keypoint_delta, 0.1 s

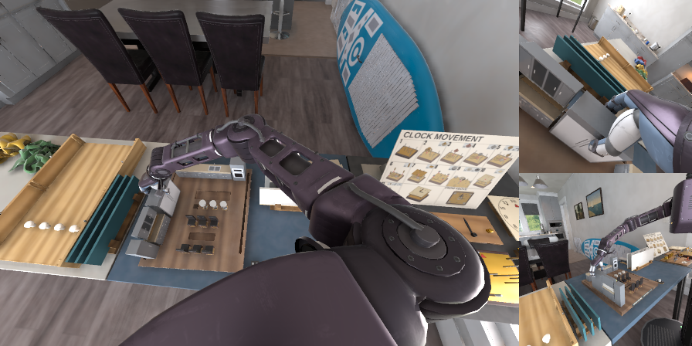R -359 561 271, 0 100 0, -100 0 5, 46, tips 12 11 105, 20 69 106, 6 69 105, -9 36 47, -18 35 43. Base. Head -25 58. Camera 688, 0 85 53, 100 0 0

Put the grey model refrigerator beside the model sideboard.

R500500500506500500494500501t500497500i500501500m500502500r500499504l500499503 B500500500 E501500
